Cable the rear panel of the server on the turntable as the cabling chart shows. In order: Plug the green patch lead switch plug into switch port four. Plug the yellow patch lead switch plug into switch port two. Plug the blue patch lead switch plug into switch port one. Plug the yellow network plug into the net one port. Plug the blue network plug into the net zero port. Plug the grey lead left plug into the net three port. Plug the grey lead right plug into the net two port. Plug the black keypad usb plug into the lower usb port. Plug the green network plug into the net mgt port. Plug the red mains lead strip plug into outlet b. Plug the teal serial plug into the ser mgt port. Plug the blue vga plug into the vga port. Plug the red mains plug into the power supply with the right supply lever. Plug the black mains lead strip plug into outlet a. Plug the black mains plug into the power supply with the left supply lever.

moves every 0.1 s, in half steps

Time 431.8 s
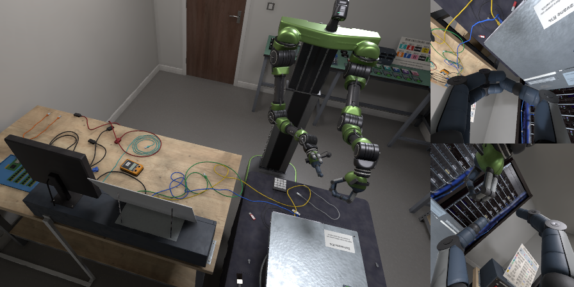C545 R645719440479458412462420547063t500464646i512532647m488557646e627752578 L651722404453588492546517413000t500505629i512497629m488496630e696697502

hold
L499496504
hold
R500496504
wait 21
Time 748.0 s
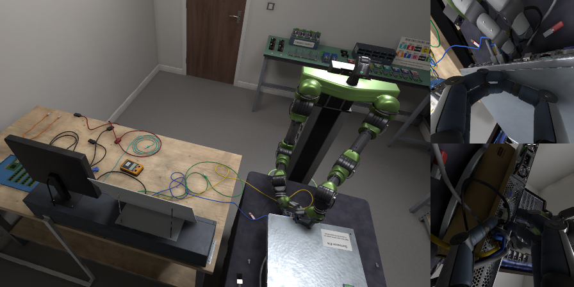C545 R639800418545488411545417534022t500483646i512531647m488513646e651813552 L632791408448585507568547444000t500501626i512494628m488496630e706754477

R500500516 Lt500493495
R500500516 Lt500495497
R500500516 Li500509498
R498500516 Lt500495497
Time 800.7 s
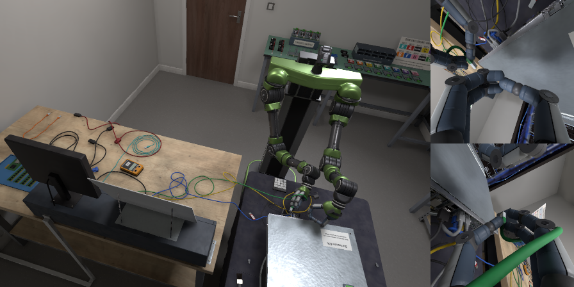C545 R631781423437501423470408524003t500493644i512516646m488509645e632798545 L644776404434575499541536416000t500504628i512494630m488496630e696770492

R587552505507498412500 L545562490483498464500
R577540507509500426500 L537548493486498467500m500501500
R561530507507500445500 L528536497491500477500
R537518506506500467500 L516524500494500487500
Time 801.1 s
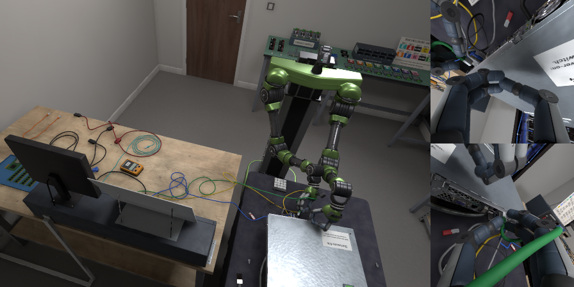C545 R642788424442527423437425521003t500493644i512516646m488509645e634796543 L650784403447584493547522414000t500504629i512495630m488495630e695774495

hold
hold
hold
hold
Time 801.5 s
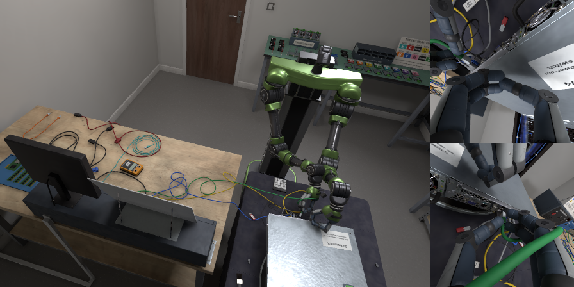C545 R646790424446534423430432520003t500493644i512516646m488509645e634796543 L652787402450586492548519414000t500504629i512495630m488496631e695775496

hold
hold
hold
R498498502
hold
L500498502
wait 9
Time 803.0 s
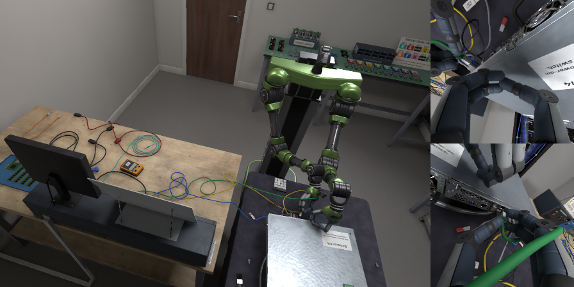C545 R646790424446534423430432519003t500493644i512516646m488509645e634796543 L652787402450586492548519414000t500504629i512495630m488496631e695775496

hold
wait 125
L497498504499498512500
L495498505497496527500
L493498505497496539500
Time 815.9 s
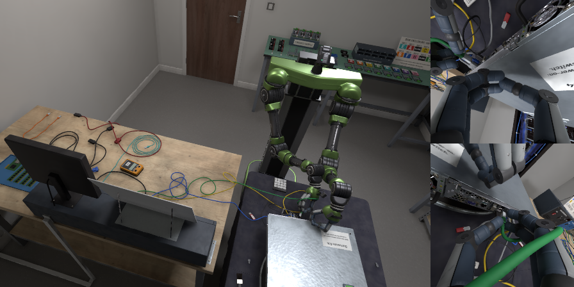C545 R646790424446534423430432519003t500493644i512516646m488509645e634796543 L651787403444582491547522415000t500504629i512495630m488496631e696776496

L493496505497494545500
L491496507498494547500
L493498507497494545500
L495506507498496532500
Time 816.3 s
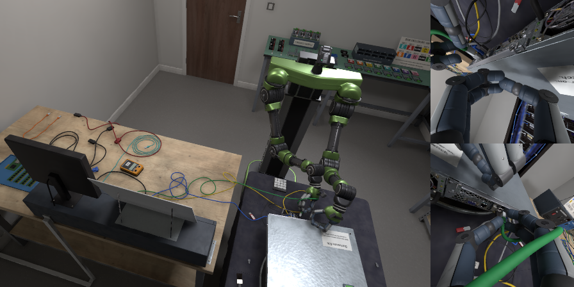C545 R646790424446534423430432519003t500493644i512516646m488509645e634796543 L649786403426566487543532415000t500504629i512495630m488496631e701782500

L497514504
L498516502
L498518502
L498516502
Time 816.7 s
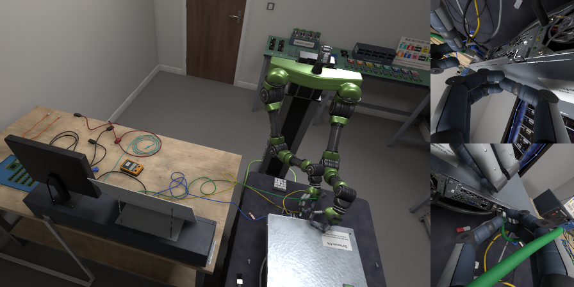C545 R646790424446534423430432519003t500493644i512516646m488509645e634796543 L649789403423562487542534416000t500504629i512495630m488496631e703785502

L498516502
L498520502
L500522502
L500522504
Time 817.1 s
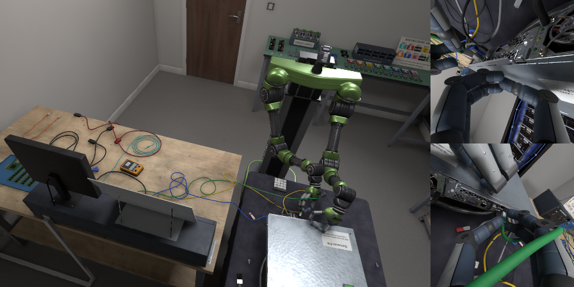C545 R646790425446534423430432520003t500493644i512516646m488509645e634796543 L649789403423562486542533415000t500504629i512494628m488496631e703785502

L500522504
hold
hold
hold
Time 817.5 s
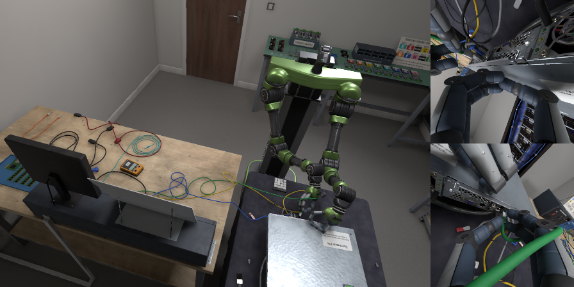C545 R646790425446534423430432520003t500493644i512516646m488509645e634796543 L649789403423562486542533415000t500504629i512495628m488496631e703785502

hold
R495500493502500498500
R490502483
R487504477503502496500
R487504477
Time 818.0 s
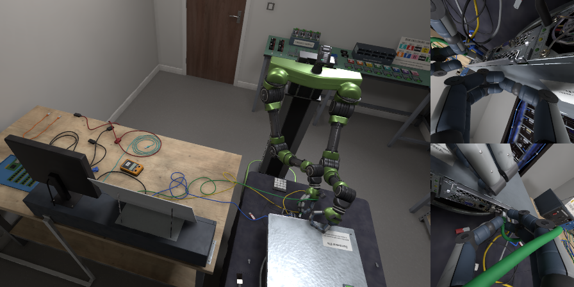C545 R645791423446535424429432519003t500493644i512516646m488509645e634795542 L649789403423562486542533415000t500504629i512495627m488496631e703785502

R490504481
R492504485502502498500
R495502491
hold
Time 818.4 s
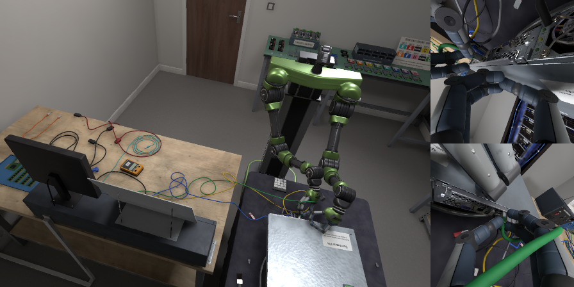C545 R643791420445537425428433519003t500493644i512516646m488509645e633794539 L649789403423562486542533415000t500504629i512494627m488496631e703785502

hold
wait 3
R500500498
hold
hold
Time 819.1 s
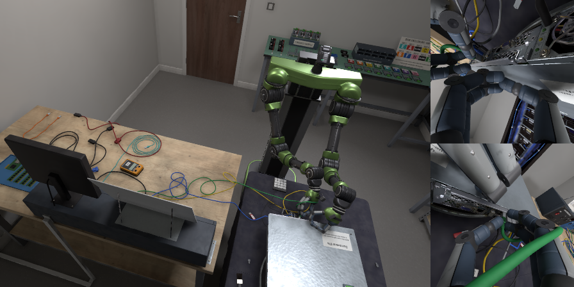C545 R643791419445537425428433519003t500493644i512516646m488509645e633793539 L649789403423562486542533415000t500504629i512495627m488496631e703785502

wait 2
R500502498
R498502496502500498500
R498502496
R498500496
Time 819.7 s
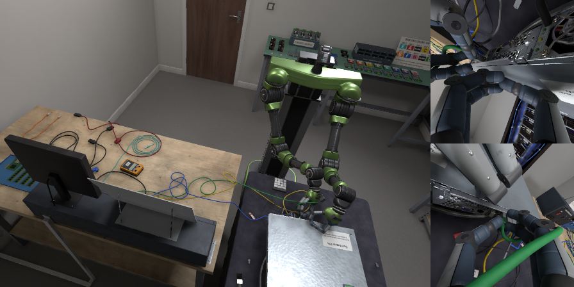C545 R643792419446538425428434519003t500493644i512516646m488509645e633793539 L649789403423562486542533415000t500504629i512495627m488496631e703785502

R500500496
R500500496
hold
hold
hold
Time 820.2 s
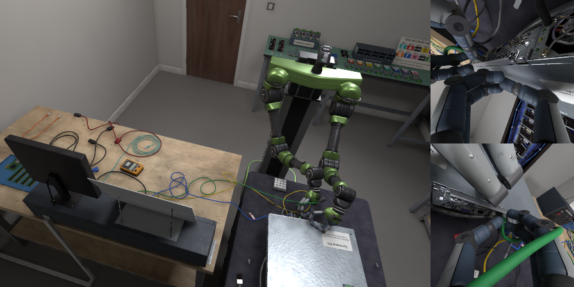C545 R643792418446538425428434519002t500493644i512516646m488509645e633793538 L649789403423562486542533415000t500504629i512495627m488496631e703785502

hold
R500498500
hold
R502496500
hold
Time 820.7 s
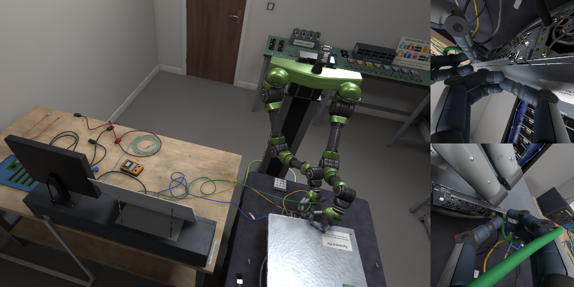C545 R643791418446538425428434519002t500493644i512516646m488509645e633792538 L649789403423562486542533415000t500504629i512495627m488496631e703785502

hold
hold
hold
hold
R500500502490496501500
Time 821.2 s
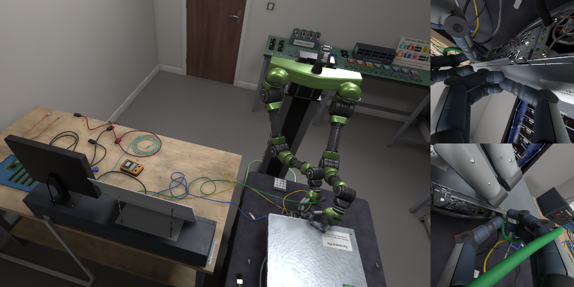C545 R643791418446538425428434519002t500493644i512516646m488509645e634792538 L649789403423562486542533415000t500504629i512495627m488496631e703785502

R499502504480494502500
R499508504469492508500
R499510504464492515500
R500510504462494515500
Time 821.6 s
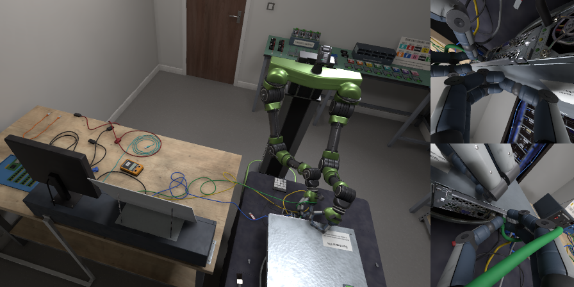C545 R643792419447523418430434526003t500493644i512516646m488509645e632797544 L649789403423562486542533415000t500504629i512495627m488496631e703785502

R500510504463496513500
R500508504467496510500
R498508502475494509500
R498504502483492508500
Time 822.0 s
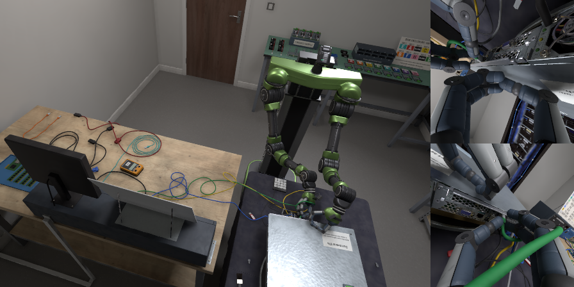C545 R643793419448507415433435536003t500493644i512516646m488509645e630801550 L649789403423562486542533415000t500504629i512495627m488496631e703785502

R498502502491494507500
R498500500495496505500
hold
R500500500
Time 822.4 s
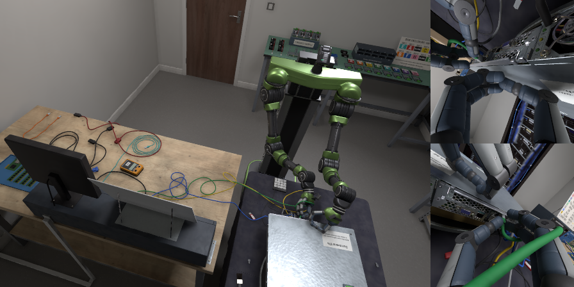C545 R643793419450503413433435536003t500493644i512516646m488509645e629802552 L649789403423562486542533415000t500504629i512495627m488496631e703785502

hold
hold
R496500500502492500500
R494500503504486500500
R492500503503480496500
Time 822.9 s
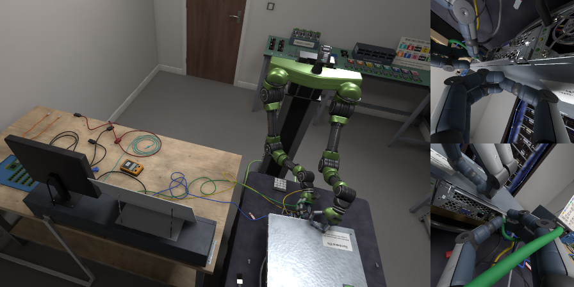C545 R643793419453503412432434534003t500493644i512516646m488509645e628803552 L649789403423562486542533415000t500504629i512495627m488496631e703785502

R492498503501480492500t500499502m500485493
R492498503501480488500t500498503m500480490
R492498501501482488500t500499503m500480488
R492500501501484496500t500504501m500480488
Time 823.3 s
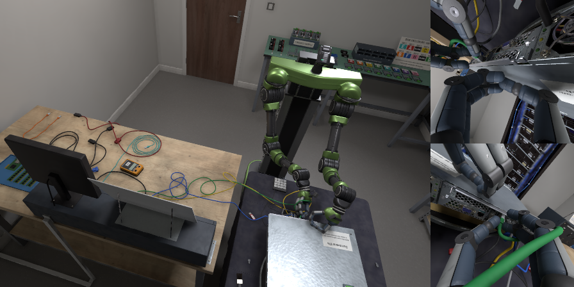C545 R642793420463506407426438526006t500487648i512516646m488505643e625804554 L649789403423562486542533415000t500504629i512495627m488496631e703785502

R494502501503486506500t500510497m500480488
R496502500503488512500t500515493m500481488
R496502499501488512500
R496502499501490506500t500507495m500495498
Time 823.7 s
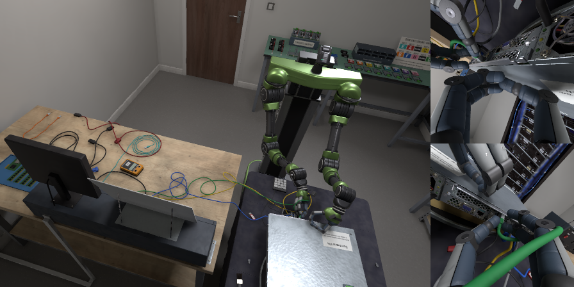C545 R642793420469506405427435520006t500488648i512516646m488505643e624805555 L649789403423562486542533415000t500504629i512495627m488496631e703785502

R494500497500490498500t500510493m500492497
R494500497501492496500t500514490m500488495
R494500497501494496500t500517489m500484493
Rt500520489m500483493
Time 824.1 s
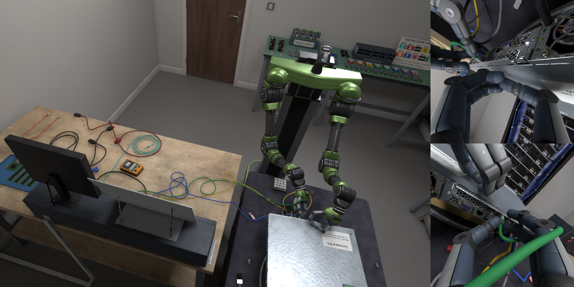C545 R641793420473506404426435516005t500489644i512516646m488506643e622805556 L649789403423562486542533415000t500504629i512495627m488496631e703785502

Rt500523490m500483492
R500502498500498500500
hold
hold
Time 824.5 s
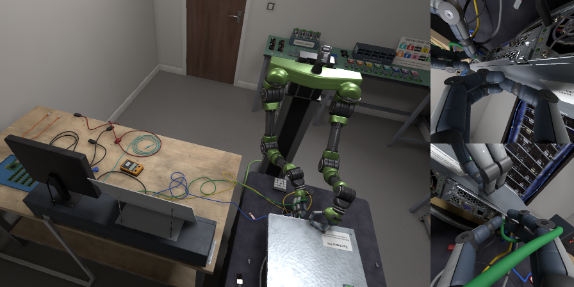C545 R641793420474507404425436515003t500492644i512516646m488508644e622805556 L649789403423562486542533415000t500504629i512495627m488496631e703785502

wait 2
R500500498500500498500
R502500498500500496500
R502498498499500492500
R502498498499500488500
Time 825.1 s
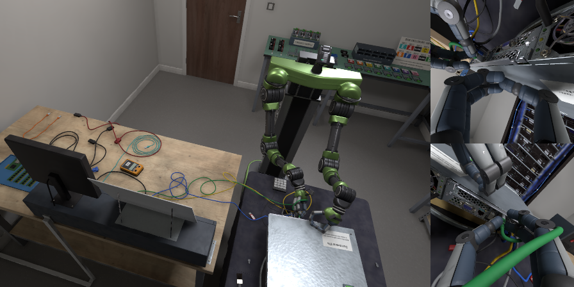C545 R641793420475507404424436515003t500493644i512516646m488509644e622805556 L649789403423562486542533415000t500504629i512495627m488496631e703785502

R502498498498500484500
R502498498496500484500
R500500500499500492500
R500500500500500500500
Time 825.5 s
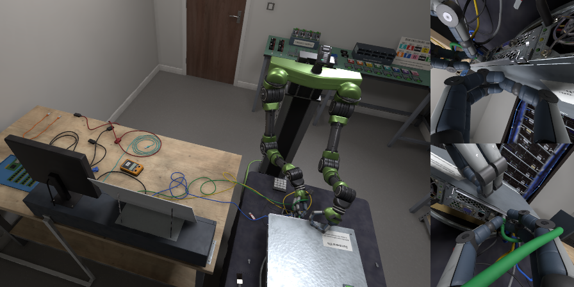C545 R641793420475508404420443516003t500493644i512516646m488509644e622806556 L649789403423562486542533415000t500504629i512495627m488496631e703785502

hold
hold
hold
R500500498500496500500
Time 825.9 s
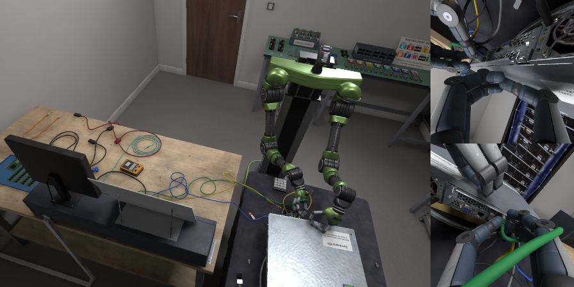C545 R641793420475508404420442516003t500493644i512516646m488509644e622806556 L649789403423562486542533415000t500504629i512495627m488496631e703785502

R498500498500494500500
R498500498500492502500
R498500498498490502500
R496498497498490500500
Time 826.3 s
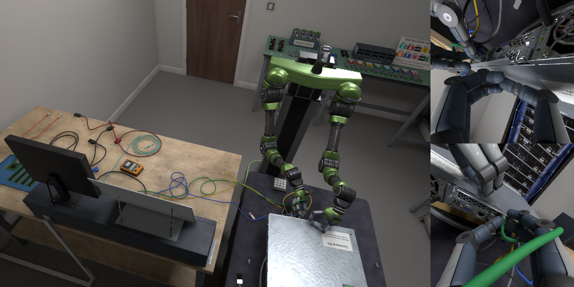C545 R641793419479508403420441513003t500493644i512516646m488509644e621806556 L649789403423562486542533415000t500504629i512495627m488496631e703785502

R496498497500492498500
R497498494500494498500
R497498494
hold
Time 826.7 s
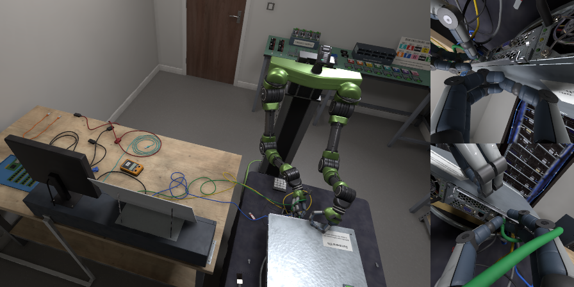C545 R640793419482508402419442510003t500493644i512516646m488509644e620806556 L649789403423562486542533415000t500504629i512495627m488496631e703785502

hold
hold
R499500494
R499500490
R497500488
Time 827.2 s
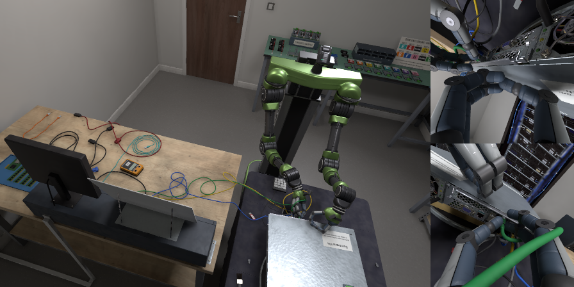C545 R640793418482508402419442510003t500493644i512516646m488509644e620805555 L649789403423562486542533415000t500504629i512495627m488496631e703785502

R496500486
R496500484
R498500484
R498498486
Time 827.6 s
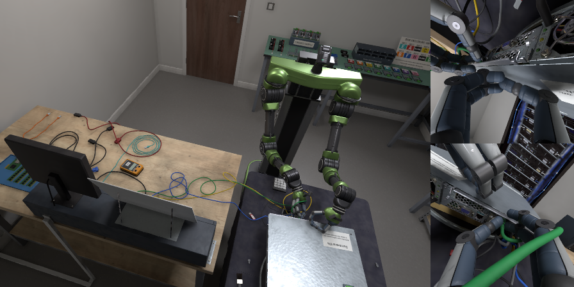C545 R640793417482508402419442510003t500493644i512516646m488509644e620805554 L649789403423562486542533415000t500504629i512495627m488496631e703785502

R499498488 L500520502
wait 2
R499498492m500486495
R500498498m500483493
R500498500m500482493 L499520504
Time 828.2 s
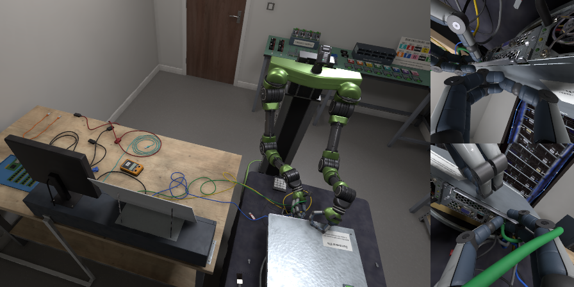C545 R640793417482508402419442510002t500493644i512516646m488509644e620805554 L649789403423562486542533415000t500504629i512494627m488496631e703785502

R500498504m500482492 L499520504
R500498504
R500498504m500481491
hold
R500498504
hold
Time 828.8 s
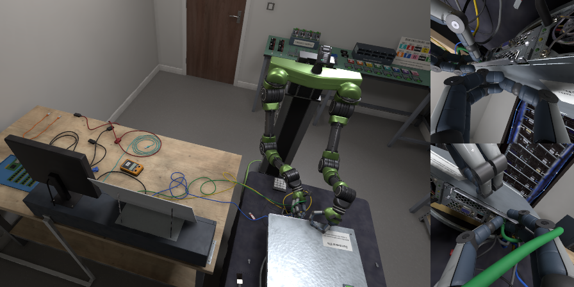C545 R640793417482508402419442510003t500493645i512516646m488509644e620805554 L649789403423562486542533415000t500504629i512494627m488496631e703785502

hold
Rt500486501m500506500
Rt500484499m500509499
Rt500486498m500511499
Rt500492500m500508500
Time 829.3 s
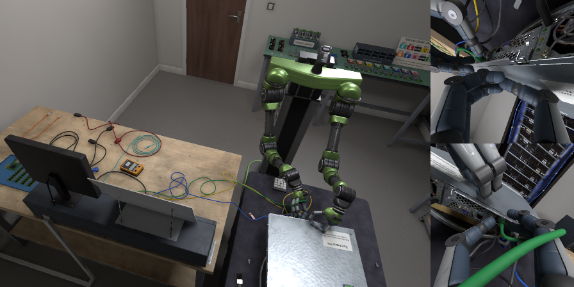C545 R640792418482507402419442510021t500479643i512516646m488517643e620805555 L649789403423562486542533415000t500504629i512495627m488496631e703785502

R500502500t500501501m500499502
Rt500504502m500495503
Rt500505501m500494502
Rm500495501
